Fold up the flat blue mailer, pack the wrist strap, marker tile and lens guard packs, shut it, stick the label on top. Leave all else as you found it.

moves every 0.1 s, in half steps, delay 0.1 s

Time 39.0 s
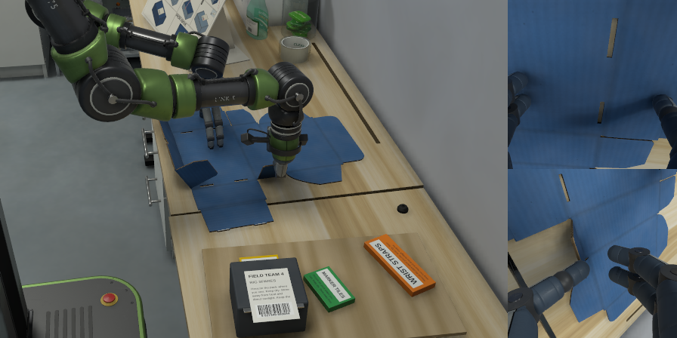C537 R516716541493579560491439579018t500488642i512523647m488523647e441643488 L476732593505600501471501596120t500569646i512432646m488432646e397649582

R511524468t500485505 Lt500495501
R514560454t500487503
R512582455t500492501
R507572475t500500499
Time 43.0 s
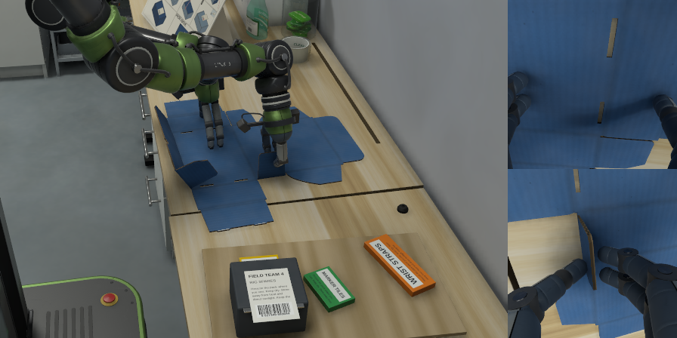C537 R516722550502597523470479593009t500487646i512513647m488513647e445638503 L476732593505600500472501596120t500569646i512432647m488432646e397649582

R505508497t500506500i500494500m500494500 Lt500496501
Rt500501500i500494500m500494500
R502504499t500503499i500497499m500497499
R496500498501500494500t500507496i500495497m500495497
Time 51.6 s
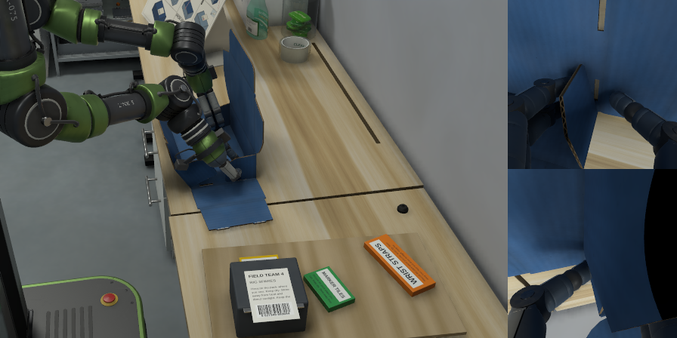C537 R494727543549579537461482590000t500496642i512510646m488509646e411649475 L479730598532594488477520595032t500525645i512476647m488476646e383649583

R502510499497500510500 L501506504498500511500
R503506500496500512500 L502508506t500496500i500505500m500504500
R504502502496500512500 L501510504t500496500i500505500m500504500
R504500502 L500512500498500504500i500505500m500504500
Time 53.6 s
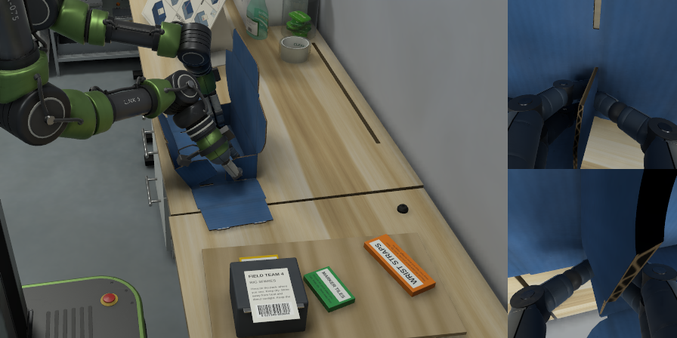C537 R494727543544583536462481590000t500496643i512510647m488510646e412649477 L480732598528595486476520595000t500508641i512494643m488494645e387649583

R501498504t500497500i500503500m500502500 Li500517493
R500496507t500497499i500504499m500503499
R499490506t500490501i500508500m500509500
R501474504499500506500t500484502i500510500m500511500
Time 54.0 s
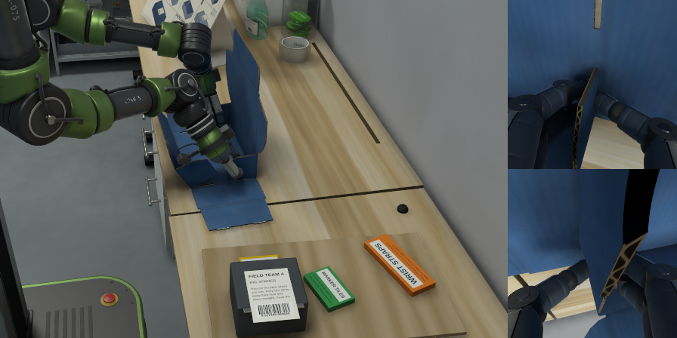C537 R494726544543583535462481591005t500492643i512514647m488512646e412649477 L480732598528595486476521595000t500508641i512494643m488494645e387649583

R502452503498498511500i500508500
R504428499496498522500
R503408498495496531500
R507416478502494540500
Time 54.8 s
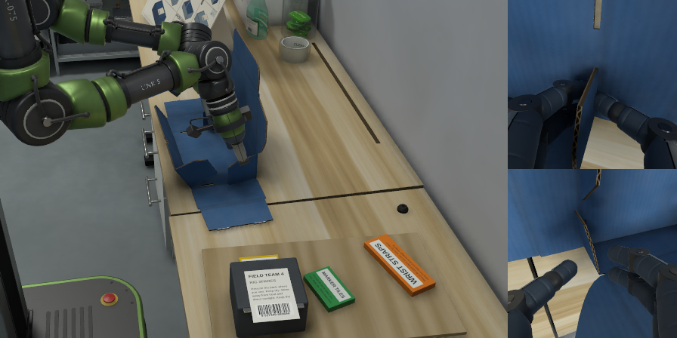C537 R495711537513589543466464587029t500477645i512523647m488523646e413649477 L480732598528595486476521595000t500508641i512494643m488494645e387649583

R528512387544488559500
R530520383540490550500
R532528382533494536500
R529544389522496521500
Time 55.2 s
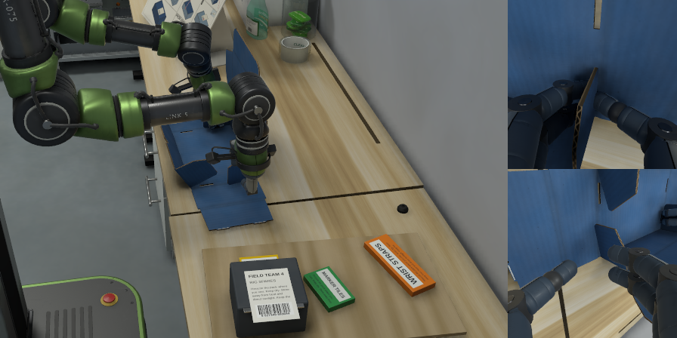C537 R498712520485577561476437574029t500477645i512523647m488523646e419649478 L480732598528595486476521595000t500508641i512494643m488494645e387649583

R527562400517498510500
R520574427512500506500
R511576463510500503500
R501566494
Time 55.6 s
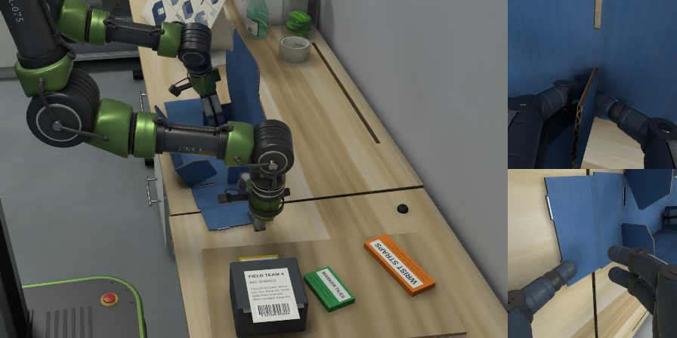C537 R502721506479569569480428567029t500477645i512523647m488523646e426648476 L480732598528595486476521595000t500508641i512494643m488494645e387649583

R496548512
R493530525
R491516533
R491506533
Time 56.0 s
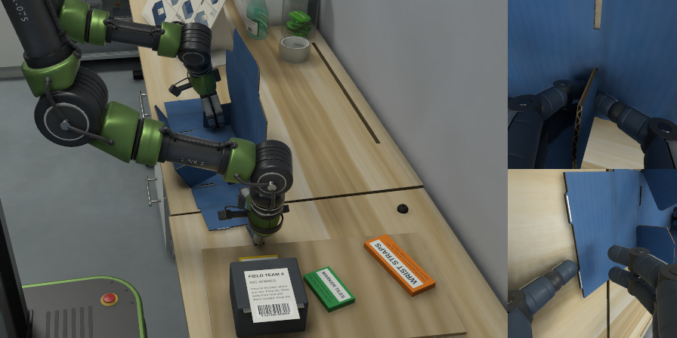C537 R502728507479568570480427565029t500477645i512523647m488523646e430647476 L480732598528595486476521595000t500508641i512494643m488494645e387649583

R492500527
R494496519t500498501
R495496513
R496492512
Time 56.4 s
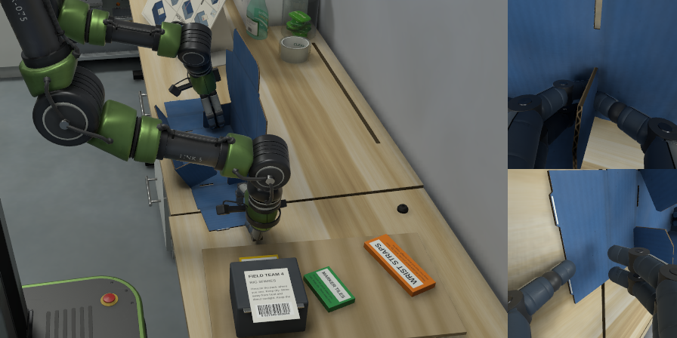C537 R501728510479569569480428566032t500474645i512523647m488523646e429648477 L480732598528595486476521595000t500508641i512494643m488495645e387649583

R497488510
R497488510t500503500
Rt500505500
Rt500507499
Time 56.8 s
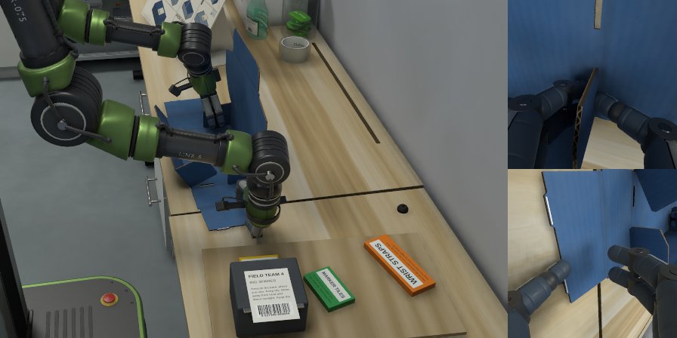C537 R501727510479569569480428566035t500471647i512523647m488523646e428648477 L480732598527595486476521595000t500508641i512494643m488495645e387649583

Rt500509499
Rt500510498
Rt500511498
hold
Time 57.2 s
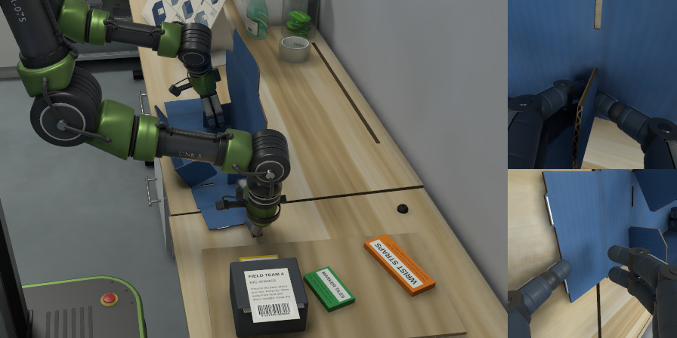C537 R501726510479569569480428566034t500471647i512523647m488523646e427648477 L480732598527595486476521595000t500508641i512494643m488495645e387649583

R497494510t500511497
R496484512t500511497
R495474518t500512497
R493466525
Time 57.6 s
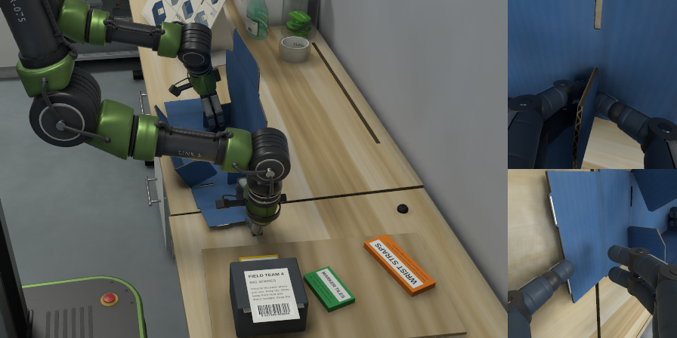C537 R501725510479569569480428566032t500474645i512523647m488523646e427648477 L480732598527595486476521595000t500508641i512494643m488495645e387649583

R492462530
R489464537t500510498
R487468544
R486472546t500506500
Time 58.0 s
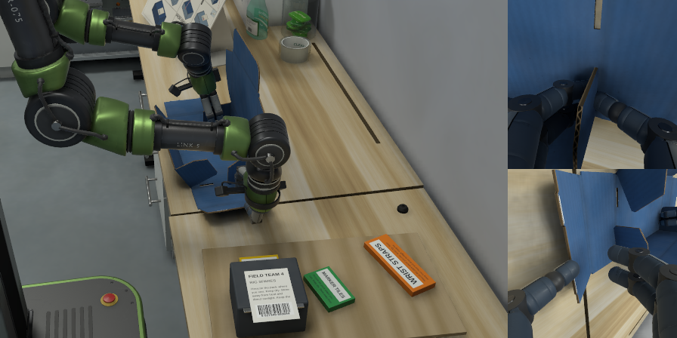C537 R500719512480570569480428567025t500481643i512523647m488523646e425648477 L480732598528595486476521595000t500508641i512494643m488495645e387649583

R490476534t500501501
R497478510t500496503
R506496481t500493503
R513524456t500492502
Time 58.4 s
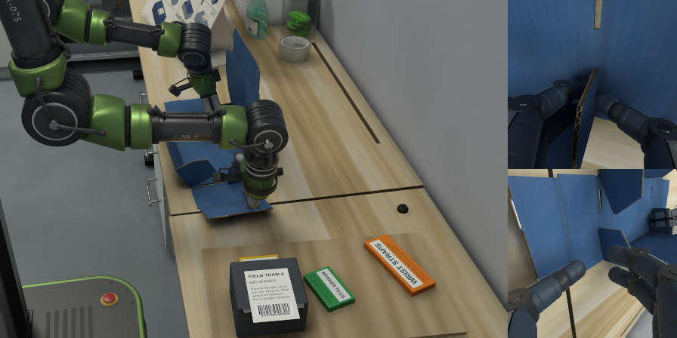C537 R499715517479569569480427566022t500484644i512523647m488523646e423649477 L480732598528595486476521595000t500508641i512494643m488494645e387649583

R516552447t500493501
R516576450
R511572470
R502556496
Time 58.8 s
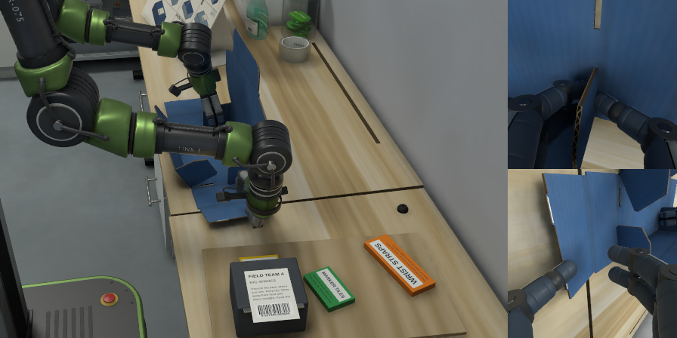C537 R501722509479568570480427565029t500477645i512523647m488523646e426648476 L480732598528595486476521595000t500508641i512494643m488494645e387649583

R495522521
R488492535
R487464541497500500500
R487444541497500500500
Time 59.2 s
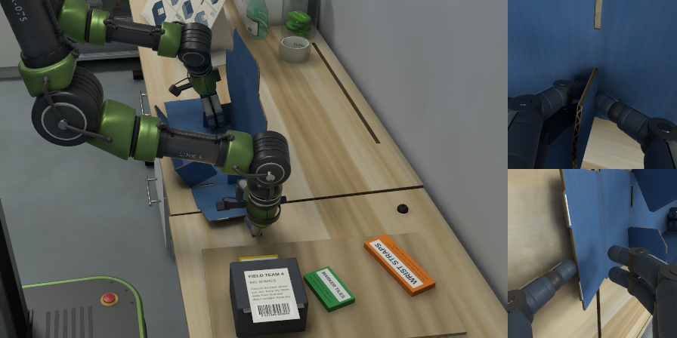C537 R500726511479568570480427565030t500476646i512523647m488523646e428648477 L480732598527595486476521595000t500508641i512494643m488494645e387649583

R487426548494500499500
R485412555494500499500
R479404571493500497500
R475404589493500497500
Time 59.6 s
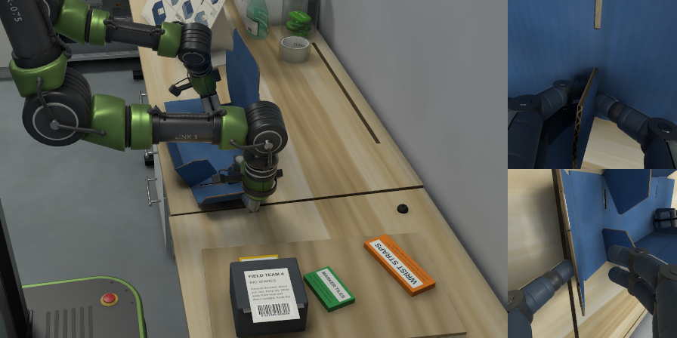C537 R498715518480571568480429568031t500475646i512523647m488523646e423648477 L480732598528595486476521595000t500508641i512494643m488495645e387649583

R469418605493500497500
R465436617493500497500
R465458620494500499500t500503499
R465478617494500499500
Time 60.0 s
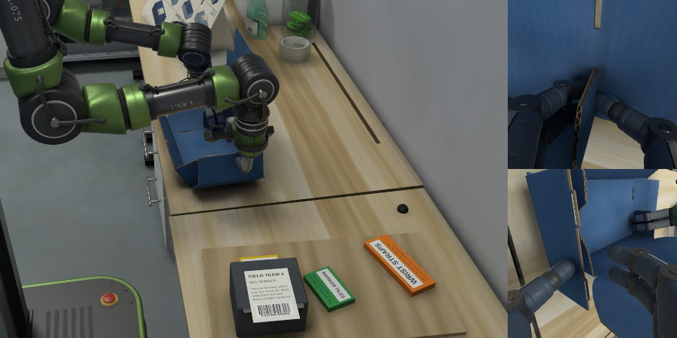C537 R494703533481574565479432571032t500474646i512523647m488523646e421649479 L480732598528595486476521595000t500508641i512494643m488494645e387649583

R469498602494500499500
R474512582494500499500
R481522563492498499500
R486528549492500499500
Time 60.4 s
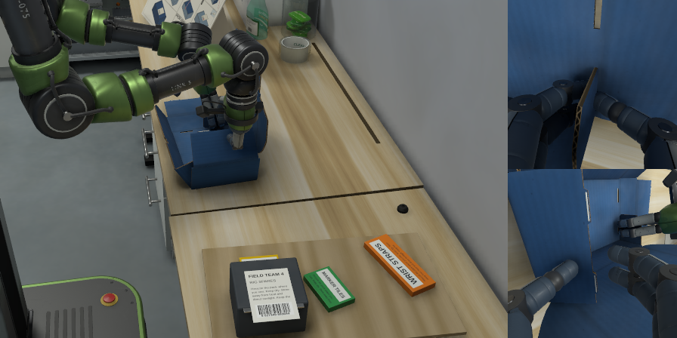C537 R489702548482576562478435573028t500478645i512523647m488523646e422648482 L480732598528595486476521595000t500508641i512494643m488494645e387649583

R491524536492500499500t500499501
R493518522t500498501
hold
Rt500498501
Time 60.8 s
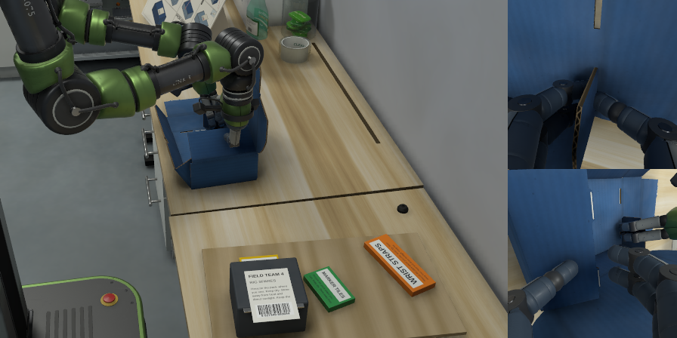C537 R488705553482579559478439576029t500477645i512523647m488523646e424648484 L480732598528595486476521595000t500508641i512494643m488494645e387649583

hold
hold
R508480487500508500500t500493501i500505500m500505500
R516460464500518500500t500483500i500513499m500513500
R526452423496542505500t500471499i500521500m500521500
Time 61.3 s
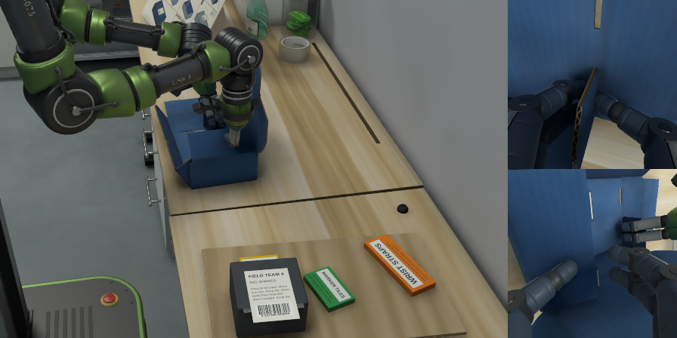C537 R488705553483579559478439576031t500476645i512524647m488524647e424648484 L480732598528595486476521595000t500508641i512494643m488494645e387649583

R533460384492564510500t500464497i500524500m500525500
R531482349490582517500t500470496m500518500
R522506326492590523500t500480496
R504530314497594527500t500503501
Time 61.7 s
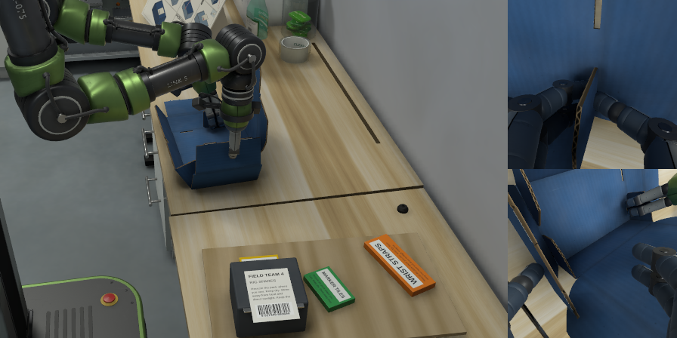C537 R492699539496580559501441580092t500439644i512548647m488549647e419649480 L480732598528595486476521595000t500508641i512494643m488494645e387649583

R483550316504598527500t500512503
R458574343506602523500t500513503
R437592383507604520500
R420598442504596519500
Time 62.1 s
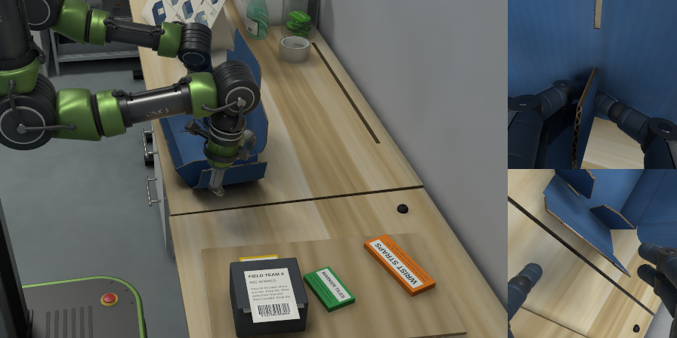C537 R492704511515581557547443567091t500444645i512551647m488552647e408649475 L480732598528595486476521595000t500508641i512494643m488494645e387649583

R413592495502586520500
R422564550500572517500
R435536588499558513500
R447508608499540506500
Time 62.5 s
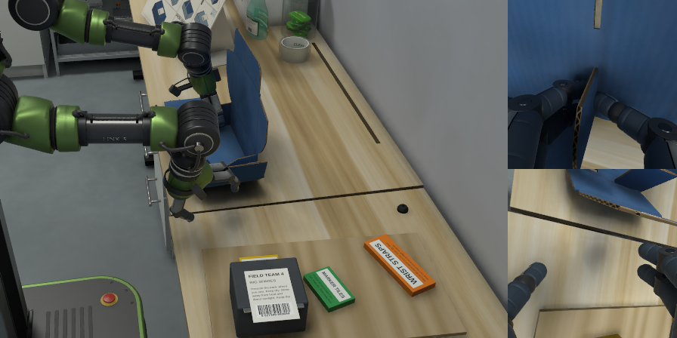C537 R481718506532582548578449536088t500446645i512551647m488552647e393648472 L480732598528595486476521595000t500508641i512494643m488494645e387649583

R457488616501526502500
R461478615502514499500
R466476612502510499500
R470484604498508497500
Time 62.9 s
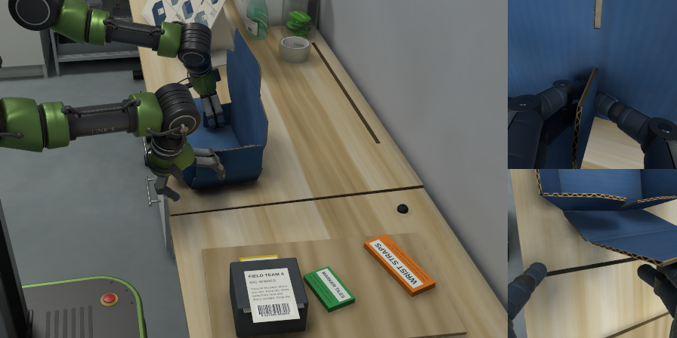C537 R473718522539583541584451521088t500446645i512552647m488552647e391647466 L480732598528595486476521595000t500508641i512494643m488494645e387649583

R480492593495506496500
R497496573493504497500
R520500552490500500500
R538500540488496504500
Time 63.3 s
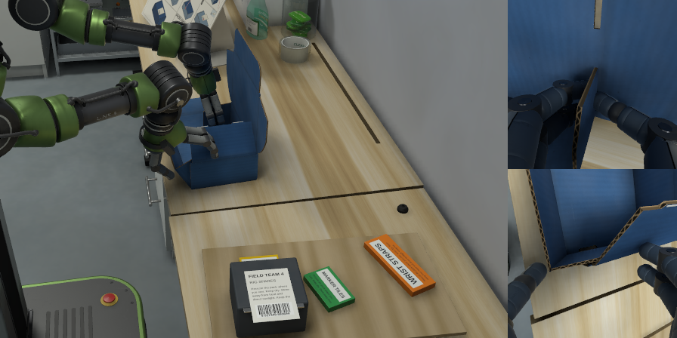C537 R470716536542583537584449518089t500446645i512552647m488552647e397648464 L480732598528595486476521595000t500508641i512494643m488494645e387649583

R547504533483490507500
R539506531475480510500
R526512530469470512500t500501500i500499500
R512516531470458509500
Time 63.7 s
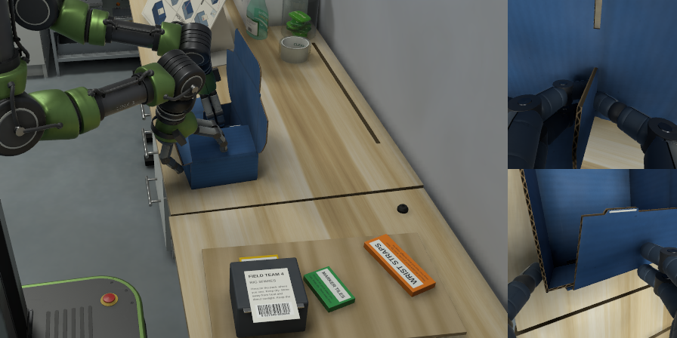C537 R475716541539586532584453525090t500446645i512553647m488552647e405649471 L480732598528595486476521595000t500508641i512494643m488494645e387649583

R504518529471454508500
R500522524474460508500t500503501i500498500
R499526520475468510500i500498500
R501524512480480509500i500499500m500497500
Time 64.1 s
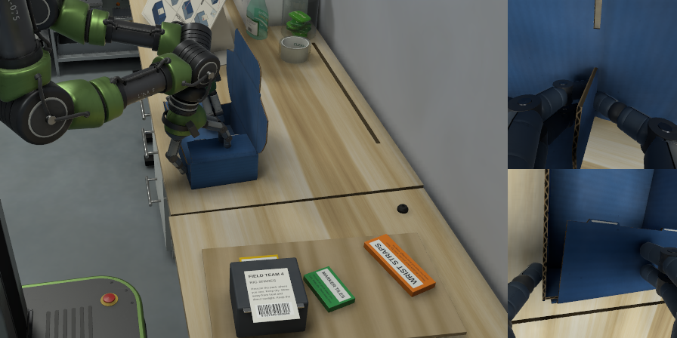C537 R476719545529592526578461548091t500445645i512552646m488555646e414649479 L480732598528595486476521595000t500508641i512494643m488494645e387649583

R502518506
Rt500504500i500497500
R503506500t500508500i500494500m500493501
Rt500511500i500492500m500491501
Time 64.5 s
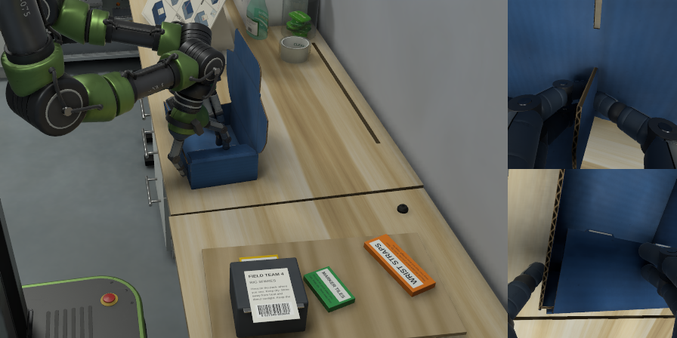C537 R475721547524595520575468558090t500446646i512551646m488555646e418649483 L480732598528595486476521595000t500508641i512494643m488494645e387649583

Rt500507500i500496500m500493501
Rt500506500i500496500m500492501
Rt500504500
Rt500503500i500499500m500494500
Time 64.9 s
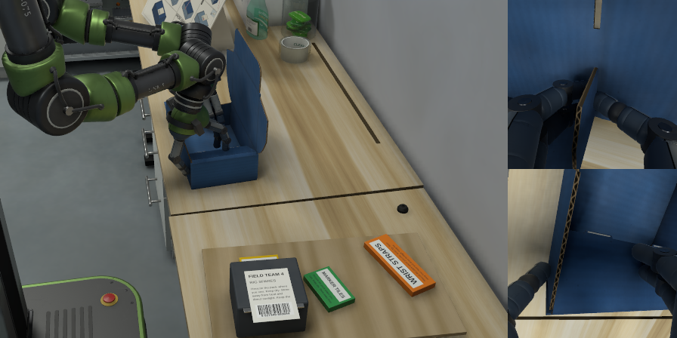C537 R476721547524595520575469558081t500451646i512545646m488553646e418649484 L480732598528595486476521595000t500508641i512494643m488494645e387649583

R502512499494496499500t500502500i500501500
R502524496486490498500t500501500m500496500
R505530489478480501500
R509530481475468503500t500501500i500501500
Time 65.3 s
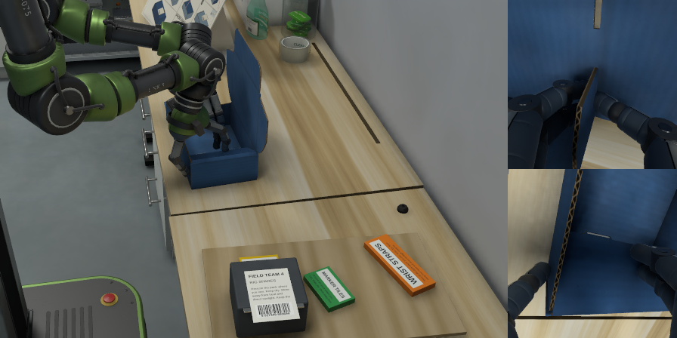C537 R476722547524595519574470560080t500451645i512544646m488551646e419649484 L480732598528595486476521595000t500508641i512494643m488494645e387649583

R516524471473452500500t500501500
R525518463473438492500t500501500i500501500
R534512461472430481500
R545508466471428469500t500501500
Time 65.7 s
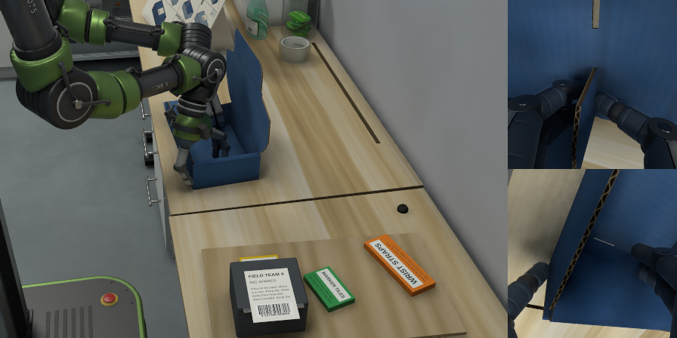C537 R477726543522597511560478577081t500450645i512545646m488552646e421648487 L480732598528595486476521595000t500507641i512494643m488494645e387649583

R539504475476444470500i500503500
R527502486t500496500i500507500m500501500
hold
Rm500500501
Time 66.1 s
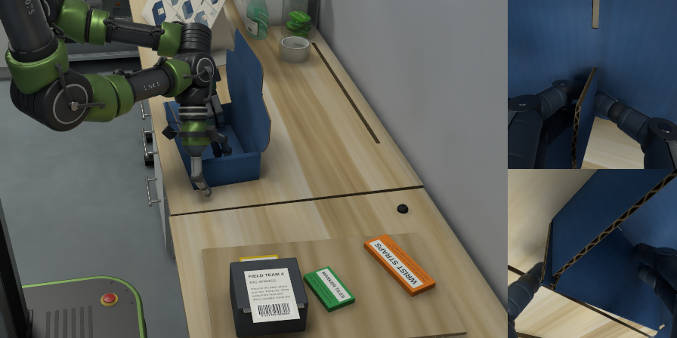C537 R483727539532594508529482594083t500450645i512548646m488552646e419648486 L480732598528595486476521595000t500507641i512494643m488494645e387649583

R503502500499498498500
hold
Rm500497501
Rt500502500i500498500m500499500
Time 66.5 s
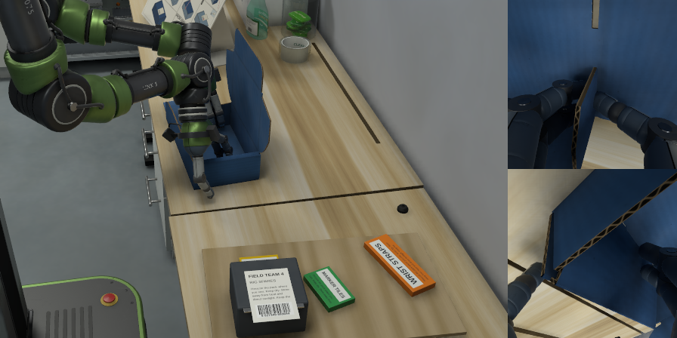C537 R484727538534594508526483595089t500447645i512552646m488554647e419648485 L480732598528595486476521595000t500507641i512494643m488494645e387649583

R511502505498484487500t500511500i500489500
R524502510495460472500t500512500i500487500
R534502513493440456500t500512500i500487500
R536504513495430447500t500512500i500502500m500500501
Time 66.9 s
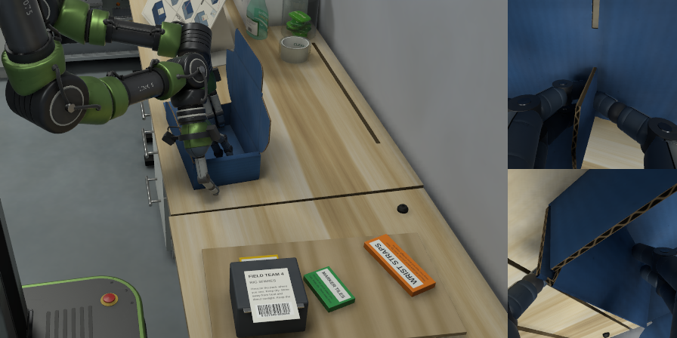C537 R486727539540591511515482597074t500457645i512543646m488554646e418649485 L480732598528595486476521595000t500507641i512494643m488494645e387649583

R532504511497430441500t500512500m500501500
R525506512499436440500t500512500
R515508514502450444500t500512500
R505512514504466453500t500512500
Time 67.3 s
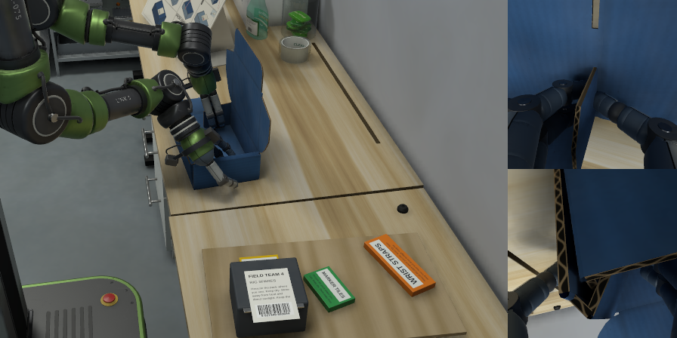C537 R491727541559576526475486596063t500471645i512548646m488554647e412649477 L480732598528595486476521595000t500508641i512494643m488494645e387649583

R501514512504480468500t500502499i500495500m500496500
R500514507503490480500t500508496i500487500m500488501
R501510504t500517491i500479498m500479500
Rt500522489i500475497m500477499
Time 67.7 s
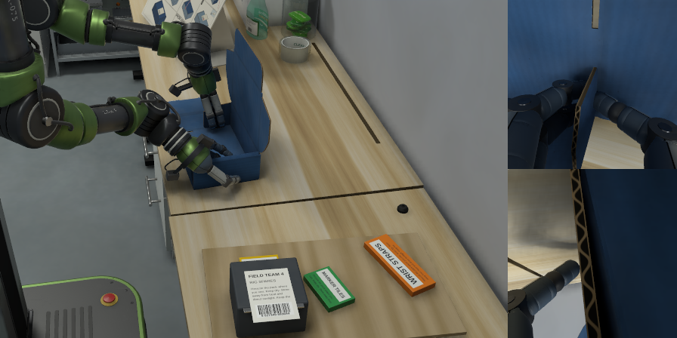C537 R491729543568565535462490592047t500481643i512543646m488547647e410649474 L480732598528595486476521595000t500507641i512494643m488494645e387649583

Rt500515492i500480497
Rt500520493i500479496m500482496
Rt500519493i500483496m500485496
Rt500519493i500485496
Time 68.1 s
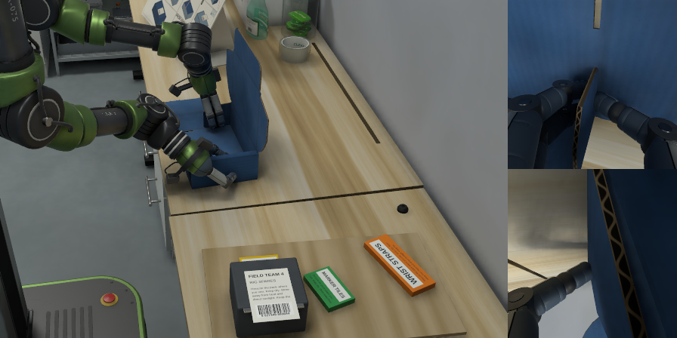C537 R492729542568564535462490592013t500494639i512524645m488524644e410649474 L480732598528595486476521595000t500508641i512494642m488495645e387649583

Rt500520491i500485496m500492498
Rt500520491 Lt500482491i500516494m500518491
R500498510500500500500t500520490 L493516497t500491496i500508498m500509496
R498498511496504498500 L493504497t500501500i500501500m500500501
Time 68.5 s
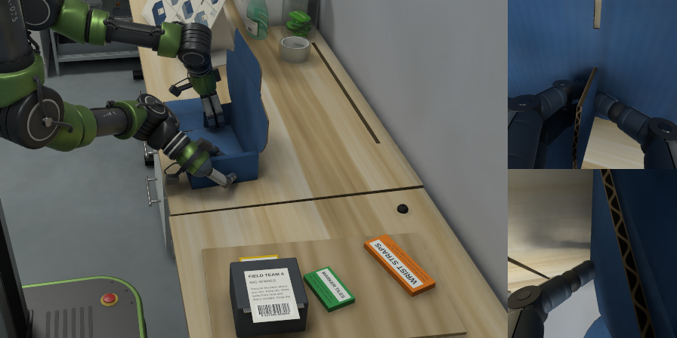C537 R492730541568564534463490592008t500497641i512522645m488521644e410649474 L480732598528595486476521595000t500508641i512494642m488494645e387649583

R498496511495506496500m500492497 L494500499t500502500i500499500m500498500
R497496510492508496500 L494500499t500502500i500497500m500497500
Rt500517490m500491497 L496496501t500503500i500497500m500496499
R497494502496504498500t500518490i500482495m500487496 L497490500t500510502i500490502m500486501
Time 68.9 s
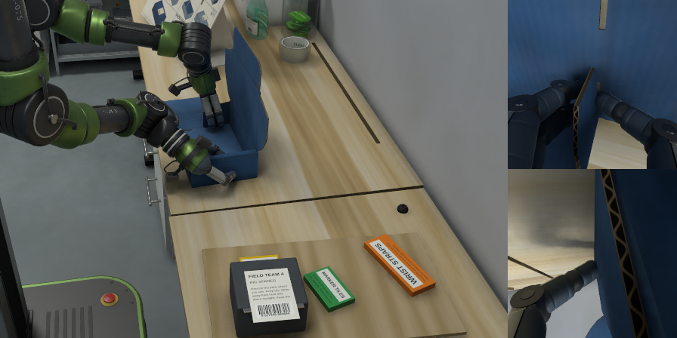C537 R492729542570564530465494594006t500499640i512522645m488522644e411650476 L479731599527595486476520595002t500511641i512491643m488492645e386650583

Rt500519490 L496468498501500494500t500514503i500488502m500486501
R499494498 L496436498502502489500t500516504i500490503
Rt500519489i500480493m500485495 L494402499502502479500t500508503i500494502
R500494500 L490378500502502472500t500500501i500496501m500497500
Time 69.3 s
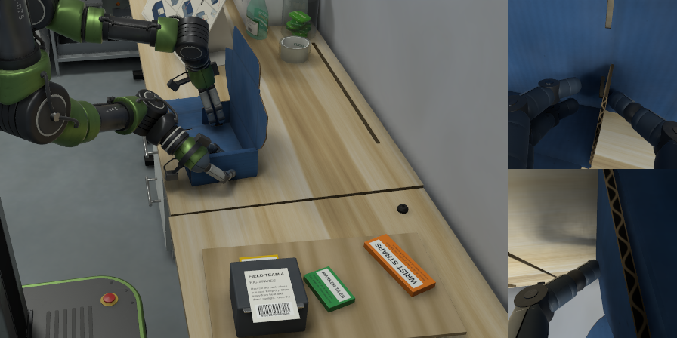C537 R491729543571564529466495594005t500501641i512523646m488523645e411649477 L479726599530594487477521595030t500526645i512480646m488479646e384649583

R497494500i500479493m500483495 L497384475494494475500
R497494500 L511406436481480487500
L525434397466466497500
L536452374457460506500
